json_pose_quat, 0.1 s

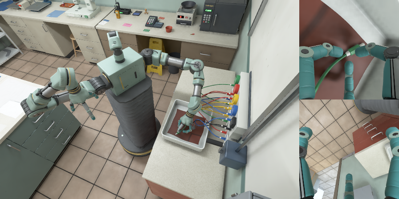R 218 -346 441, 0 0 -100, 57 82 0, 142, tips 0 -82 147, 71 41 147, -71 41 147. L 530 102 21, 4 -53 -85, 7 -84 53, 26, tips 0 21 133, 18 -11 132, -18 -11 132. Base. Camera 852 -349 1132, -51 33 -79, 63 77 -8
{"right": {"position": [0.218, -0.346, 0.441], "rotation": [0.000, 0.300, 0.954, 0.002], "gripper": 0.142, "thumb": [0.000, -0.082, 0.147], "index": [0.071, 0.041, 0.147], "middle": [-0.071, 0.041, 0.147]}, "left": {"position": [0.530, 0.102, 0.021], "rotation": [0.277, 0.960, 0.039, 0.010], "gripper": 0.026, "thumb": [0.000, 0.021, 0.133], "index": [0.018, -0.011, 0.132], "middle": [-0.018, -0.011, 0.132]}, "base": [0.000, 0.000, 0.000]}

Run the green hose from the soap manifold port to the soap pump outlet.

{"left": {"position": [0.531, 0.102, 0.014], "thumb": [0.000, 0.021, 0.132], "middle": [-0.019, -0.011, 0.132]}}
